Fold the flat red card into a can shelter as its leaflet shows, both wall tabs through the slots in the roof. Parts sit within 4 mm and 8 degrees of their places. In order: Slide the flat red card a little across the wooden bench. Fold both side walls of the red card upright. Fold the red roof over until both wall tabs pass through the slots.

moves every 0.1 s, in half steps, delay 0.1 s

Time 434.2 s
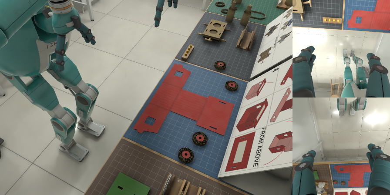C550 R447616394500600500544500590126t500425646i512574647m488574647e410570329 L519617451500600501455501411126t500575645i512426647m488426647e502575522

hold
B500501496
B500504485
B501509471
B501513457
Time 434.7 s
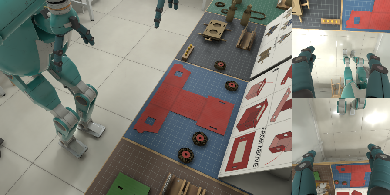C550 R445616392501600500547500588126t500425646i512574647m488574647e408570329 L519617447500600501453501412126t500575645i512426647m488426647e503575520

B502516446
B502518437
B503520431
B503521429
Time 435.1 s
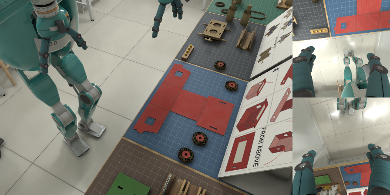C550 R437616388501600500561500579126t500425646i512574647m488574647e391570332 L519617430500600501438501421126t500575645i512426647m488426647e515575506

B503521429
B502519432
B502517440
B502515449
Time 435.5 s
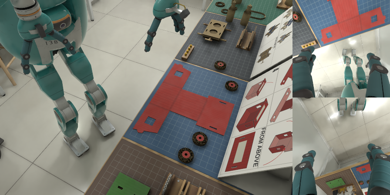C550 R426616386500600500577500564126t500425646i512574647m488574647e369570340 L515617409500600501423501436126t500575645i512426647m488426647e527575483

B501511462
B500507474
hold
hold
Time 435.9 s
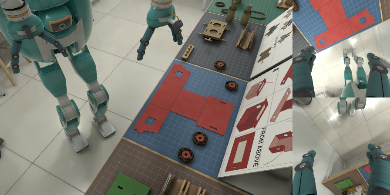C550 R421616385500600500583500556126t500425646i512574647m488574647e357570347 L511617399500600501417501445126t500575645i512426647m488426647e532575469

hold
hold
hold
hold
hold
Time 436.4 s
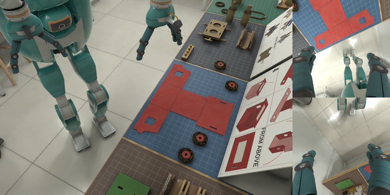C550 R420616385500600500583500556126t500425646i512574647m488574647e357570347 L511617399500600501417501445126t500575645i512426647m488426647e532575469

Rt500499499i500502499m500502499
Rt500492496i500508496m500508496
Rt500482489i500518490m500518490
Rt500476483i500524485m500524485
Rt500479483i500522485m500522485
Rt500488489
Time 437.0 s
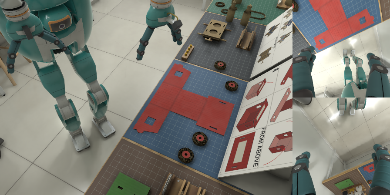C550 R421616385500600500583500556126t500410637i512588639m488588639e357570347 L511617399500600501417501445126t500575645i512426647m488426647e532575469

hold
hold
hold
R524512508493496492500t500508507i500492505m500492505 L506516494500492500500
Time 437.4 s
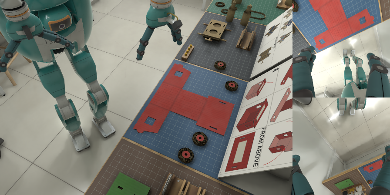C550 R421616385500600500583500556126t500398626i512602629m488602629e357570347 L511617399500600501417501445126t500575645i512426647m488426647e532575469

R548522517485490482500t500512510i500487508m500487508 L513532489500484500500
R561528523480486479500t500512510i500487508m500487508 L519540487500482500500
R566530526479486476500t500512510i500488508m500488508 L518540485500480500500
R566532526479486476500t500503503i500493505m500493505 L518540485500478500500
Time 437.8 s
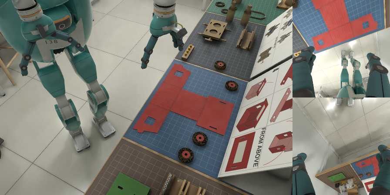C550 R431621389513598489578497563126t500409635i512590636m488590636e365571347 L514623396500600501424501436126t500575645i512426647m488426647e532577468

R567532523479486476500t500508504i500495502m500495502 L517542483498478501500
R567532523479486476500t500504502i500497502m500497502 L517544483498478501500
R568534525478486474500t500509504i500496502m500496502 L518544485499478498500
R568534525478486474500t500515507i500490505m500490505 L518544485499478498500
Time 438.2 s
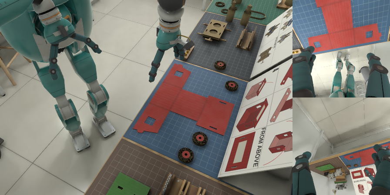C550 R447628394532591476570494571126t500417640i512584640m488584640e379576349 L518633393500600501436500423126t500575645i512426647m488426647e532582467

R566532526479486476500t500523509i500483507m500483507e560522519 L518544485500480500500
R566532524479486476500 L518544485500480500500
R567532523479486476500t500488495i500506498m500506498 L516542486498480501500
R567534523481486475500 L511546490498486501500
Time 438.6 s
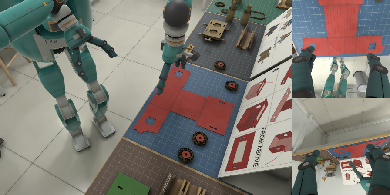C550 R462635399551579466561494579114t500437649i512569647m488569647e393581354 L522642390500600500448500414126t500575645i512426647m488426647e531586464

R567532523480484473500t500482493 L507546495499492498500
R567532523478484474500 L505542496499496498500
R567532523479486476500e548530534 L503538497500498500500
R560528521482488479500 L501534497
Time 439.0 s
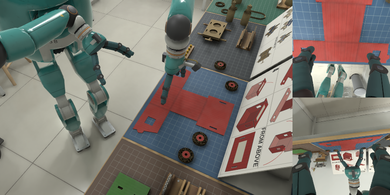C550 R477642404569561461551497586126t500417641i512581642m488581642e404590360 L523652388500600500454500411126t500575645i512426647m488426647e531591464

R548522517485490482500 L501530502
R526514508490494489500 L500516500
hold
R500500500
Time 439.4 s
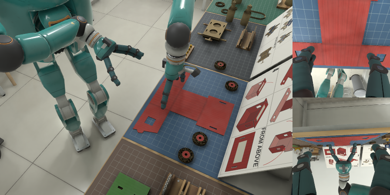C550 R486646407577550460546501589126t500417641i512581642m488581642e410595365 L523657388500600500454500411126t500575645i512426647m488426647e531594463

hold
L500504500
L498518501
L497532499
L499530498
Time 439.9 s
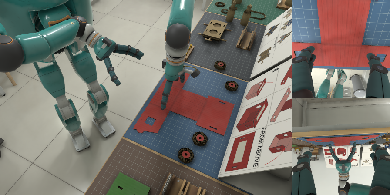C550 R486646407577550460546500589126t500417641i512581642m488581642e410595365 L523659388500600500454500411126t500575645i512426647m488426647e531594463

L499520498
L500510500
hold
hold
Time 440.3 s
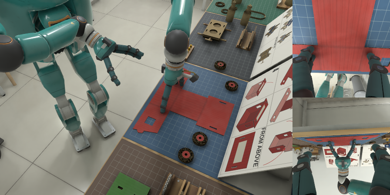C550 R486646407577550460546500589126t500417641i512581642m488581642e410595365 L523663388500600500454500411126t500575645i512425646m488425646e530596463

L491506505
L481504511i500501501
L470504517m500502501
L462506520i500502501
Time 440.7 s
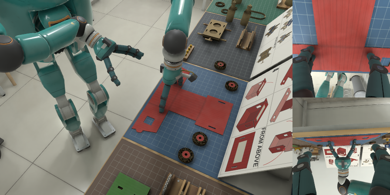C550 R486646407577550460546500589126t500417641i512581642m488581642e410595365 L521663389501600500454500411126t500575645i512425646m488425646e530596463

L462506520
L466506518
L474506516
L482504510m500502501
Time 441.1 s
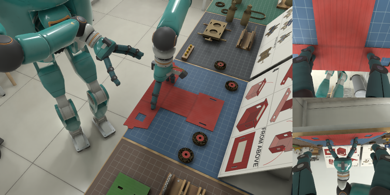C550 R486646407577550460546500589126t500417641i512581642m488581642e410595365 L514663392501600500454500411126t500575645i512425647m488425646e531596465

L489496506i500502500
L497486503m500502501
L503468497
L512458492i500499500m500500499
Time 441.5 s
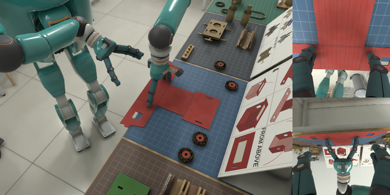C550 R486646407577550460546500589126t500417641i512581642m488581642e410595365 L511661394500600500454500411126t500575645i512427647m488427647e532596466

L530468483m500499499
L545482476e495484487
L543490477
L532494482
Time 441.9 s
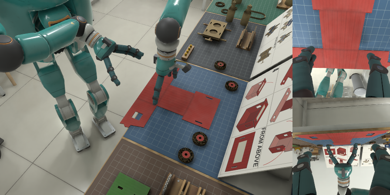C550 R486646407577550460546500589126t500417641i512581642m488581642e410595365 L518655390500600500454500411126t500575645i512426647m488427647e531592465

L516500490
hold
L500500500
hold
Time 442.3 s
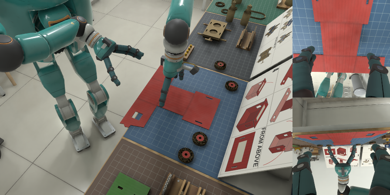C550 R486646407577550460546500589126t500417641i512581642m488581642e410595365 L522654388500600500454500411126t500575645i512426647m488427646e530592463

Lt500499500
Lt500482507i500509504m500506503
Lt500449511i500528509m500530510
Lt500419502i500549510m500554510
Lt500403479i500550506m500552507
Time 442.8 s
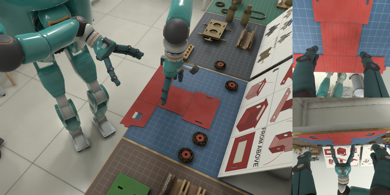C550 R486646407577550460546500589126t500417641i512581642m488581642e410594365 L522654388500600500454500411089t500547655i512440653m488440652e531592463

Lt500429475i500543501
hold
Lt500483488i500515498
Lt500485490i500511499m500509499
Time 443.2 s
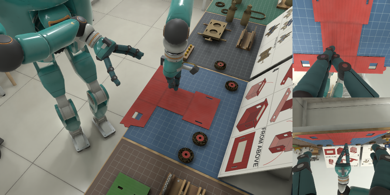C550 R486646407577550460546500589126t500417641i512581642m488581642e410594365 L522654388500600500454500411000t500478643i512476658m488474658e531592463

R502504499 L502502499t500486490i500510499
R505528496498498501500 L506518498t500486489
R511558494496496501500 L509534495i500509499m500508499
R516580492496496501500e506540511 L507534495t500485487i500509499
R518590491495496504500 L501522497i500510499
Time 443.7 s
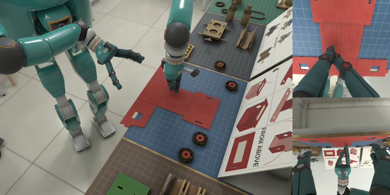C550 R487652406577550461544502590126t500417641i512582642m488582642e410598366 L523658387500600500454500411000t500479643i512475658m488475658e530594462

R522586490493494505500 L500512500t500484486m500508500
R526576489 Lt500485487m500510499
R536550481498498501500 Lt500485486m500512499
R543520477e510500509 Li500509499m500513499
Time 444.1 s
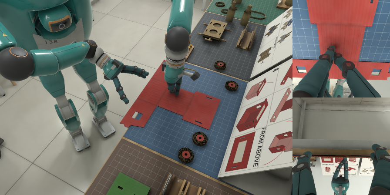C550 R492671404577550461542506591126t500417641i512582642m488582642e412608369 L523660387500600500454500411000t500480643i512475658m488475658e530595462

R539492478 Lt500480482m500515498
R531476485 Lt500480482i500508499m500519497
R518464491 Lt500484486m500514498
R511458494 Lt500483484i500507499m500512499
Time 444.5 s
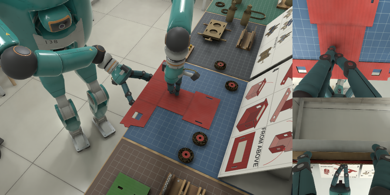C550 R500671400578550461541507591126t500417641i512582642m488582642e413607371 L523660387500600501454501411000t500481643i512477658m488477658e530595462

R513454493 Lt500480481m500510499
R518456491t500501500 Lt500481483i500506500
R523460488e506466498 L498510501t500482483i500505500m500511499
R529464486 Lt500482482m500513498
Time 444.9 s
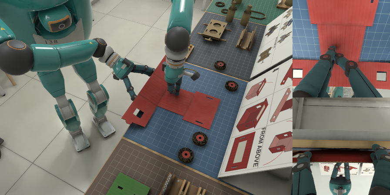C550 R503662399577550461541507591126t500417641i512582642m488582642e414601369 L523660387500600500454501411000t500481642i512477658m488478658e530595462

R536470481 Lt500484484m500512499
R538478480 Lt500484483
R538484480 Lt500483483m500514498
R532492482t500501501 Lt500483483m500515497
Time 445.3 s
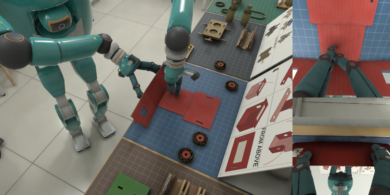C550 R509655395578550461541507591126t500417641i512582642m488583642e415596370 L523660387501600500454501411000t500481641i512477658m488478658e530595462

R507500495m500498501 Lt500483483m500512498
R480506509t500502501 Lt500482482m500508499
R465514516 Lt500482482i500506499m500506499
R464520519e494508496 Li500508499
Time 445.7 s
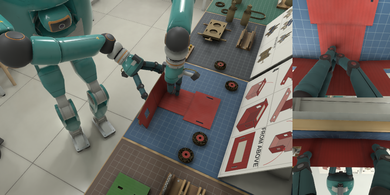C550 R511655395578550461541507591126t500417641i512582642m488582642e415596370 L523660387501600500454501411000t500483641i512478658m488480657e530595462

R466528518 Lt500484484
R469536515 L498506501i500504500
R477550512t500499500m500501500 L496486501
R484556508 L491468503
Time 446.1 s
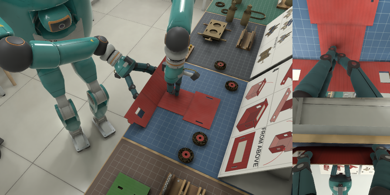C550 R503661398578550461541507591126t500419642i512582642m488581643e414600369 L523660387501600500454501411000t500484641i512479658m488480657e530595462

R489554506 L475462513
R493546505e501526510 L457472523
R496528501m500499500 L454486525
L460500520t500481483
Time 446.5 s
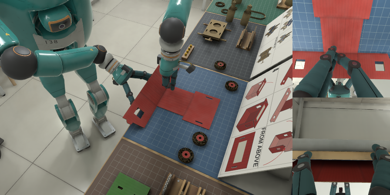C550 R501672400578550461541507591126t500417641i512582642m488582642e413608371 L518653390500600500454500411000t500484641i512480658m488480657e531592464

L471512514
L481522511i500502500
L486528507
L491532505
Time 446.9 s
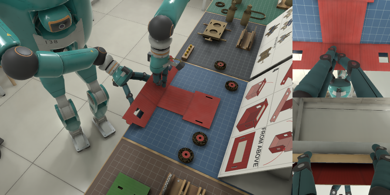C550 R501673400578550461541507591126t500417641i512582642m488581642e413608371 L511655394500600500454500411000t500483641i512479658m488480657e532592466

L494526502
L498518501t500481482
L500512500t500482483i500504500
Lt500484484i500506499
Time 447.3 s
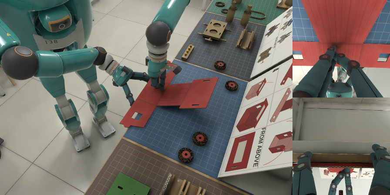C550 R501673400578550461541507591126t500417641i512582642m488581642e413608371 L510660394500600500454500411000t500482641i512478658m488480657e532595466

Lt500483484i500507499
Li500508499
R502498499 Li500506499
R503486497500498500500 Li500503500
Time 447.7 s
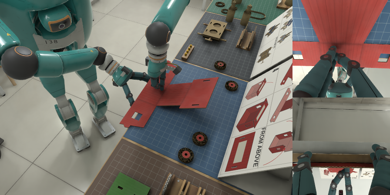C550 R500673400578550461541507591126t500417641i512582642m488581642e413608371 L510660394501600500454501411000t500483641i512479657m488481657e532595466

R504474494
R502468495 Lt500481483
R503464497500498500500t500500499 Lt500481483i500505499
R505458496 Lt500482484m500506499
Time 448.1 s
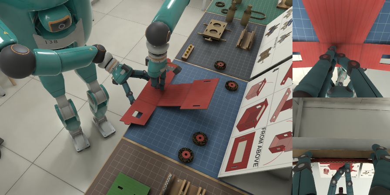C550 R501669399578550462540507591126t500418642i512582642m488581642e413605370 L510660394501600500454501411000t500483641i512478658m488481657e531595466

R504454499t500499499m500501500 Lt500484485i500503500m500507499
R504450499 Lt500483485i500501500m500508499
R505446496e502458495 Lt500482483m500509499
R505444496m500498501 Lt500486487i500501500m500510498
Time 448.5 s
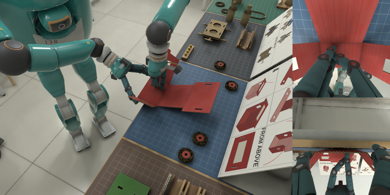C550 R501661399578550463539507592126t500417640i512582642m488584641e412600368 L510659394500600501454501411000t500482640i512478658m488480657e531594465

R506444498m500497501 Lt500486488i500502500m500508499
R506448498 Lt500483485i500504500m500506499
R507454495m500497501 Lt500484487m500507499
R506474498t500501501 Lt500484486m500508499
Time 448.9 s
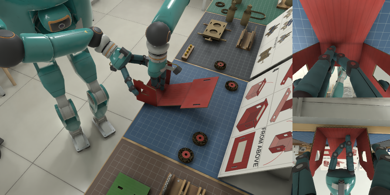C550 R501649399578550463540507592126t500416640i512582642m488582642e412591366 L510660394501600500454501411000t500481640i512477658m488480658e531595466

R502494499m500498501 Lt500484486i500507499m500506499
Rt500501501 Lt500487488i500508499
Lt500485487i500509499
Li500512499
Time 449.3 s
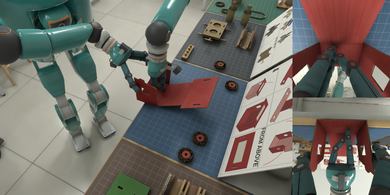C550 R502645399578550463540507592126t500417641i512582642m488581642e412589366 L510660394501600500454501411000t500481640i512477658m488479658e531595466

Rt500502501 Lt500487489i500513498
Lt500486489i500516498
R503500497 Lt500484487i500512498
L498510501i500506499
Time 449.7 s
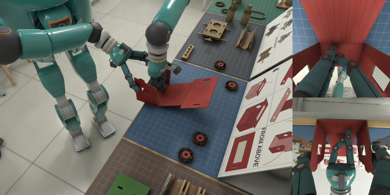C550 R502645399578550462540507592126t500417641i512582642m488581642e412589366 L510660394501600500454501411000t500482641i512479658m488480657e531595466

Rt500501500m500500499 Lt500486488i500507499
R502502499m500500499 Lt500486488i500507499
Rm500501500 Lt500485488i500512499
L500498500t500483486i500513498m500506498
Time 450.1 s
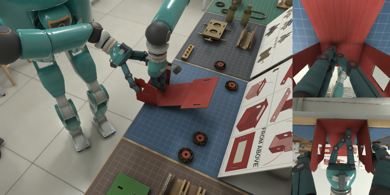C550 R502645398578550462540507592126t500418641i512582642m488581642e412589366 L510660394501600500454501411000t500481641i512478658m488480657e531595466

Ri500499500m500503499 L500476500t500486490i500512498m500506498
Rm500501499 L508446497t500484487i500508499m500506498
Ri500498501 L516422497t500484487i500504500m500505499
Rm500499500 L526428495500492500500t500486488i500503500
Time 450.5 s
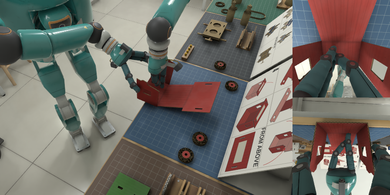C550 R502645398578550462540507592126t500418641i512581642m488584641e412589366 L510654394500600500454500411000t500482642i512479657m488480657e532592466

L540446492500480500500t500485487
L553468494501470502500
L561478493500466500500t500485487
L563482493500466500500t500484487
